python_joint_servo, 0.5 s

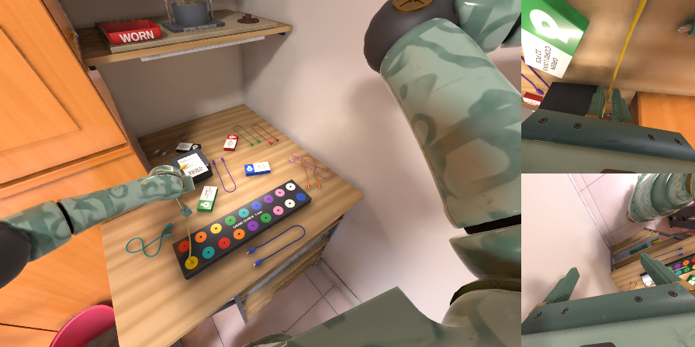R joints 111 6 61 131 18 123 -6, 141 -489 380, 0 0 -100, 0 100 0, 110. L joints 77 14 -103 65 59 -62 93, 641 90 37, 57 2 -82, -3 100 0, 16. Torso joints 353. Base. Head -20 47. Camera 136 -28 590, 64 -24 -73, -34 -94 0
right.servo_j([1.946, 0.107, 1.068, 2.282, 0.307, 2.153, -0.107])
right.gripper.move(0.110)
left.servo_j([1.347, 0.236, -1.793, 1.131, 1.033, -1.080, 1.623])
left.gripper.move(0.016)
torso.move(0.353)
base.move(0.000, 0.000, 0.000)
head.move(-0.351, 0.816)

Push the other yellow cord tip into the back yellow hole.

left.servo_j([1.346, 0.234, -1.792, 1.127, 1.034, -1.078, 1.620])
left.gripper.move(0.000)
